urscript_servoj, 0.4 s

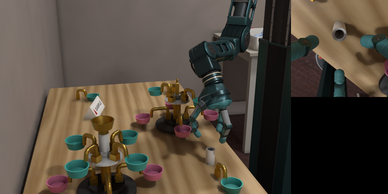R joints -32 19 78 35 -78 117, 425 287 97, 0 0 -100, 5 -100 0, 72, tips 0 -44 152, 39 22 152, -38 22 152. Torso joints 786. Base. Camera 1036 1170 598, -38 -86 -34, -91 41 -2
servoj([-0.5582, 0.3401, 1.3555, 0.6100, -1.3559, 2.0481])
rq_move(132)
set_thumb([0.000, -0.044, 0.152])
set_index([0.039, 0.022, 0.152])
set_middle([-0.038, 0.022, 0.152])
set_torso([0.786])
set_base([0.000, 0.000, 0.0000])

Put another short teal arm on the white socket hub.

servoj([-0.5623, 0.3355, 1.3654, 0.6068, -1.3571, 2.0537])
rq_move(131)
set_base([0.100, 0.011, 0.2219])
